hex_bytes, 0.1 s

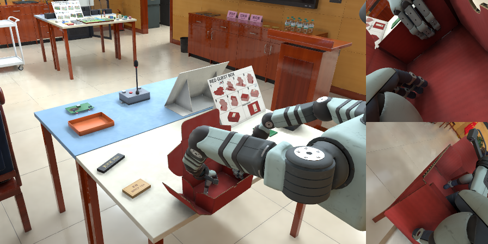R 274 816 1113, -6 100 -6, -74 -8 -66, 5, tips 13 36 104, 18 53 104, 3 55 104, -10 55 100. L 131 835 1045, 10 100 -1, -48 4 -87, 81, tips 14 7 103, 18 -88 104, 4 -88 106, -11 -89 102. Base. Camera 1629, 1 45 89, 100 -2 0

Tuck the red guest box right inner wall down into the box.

8008037FC772806802FE67FF7E78077FD8198008008008008008008008008008008008008000007F37FE801800800800800800800800800800800800800
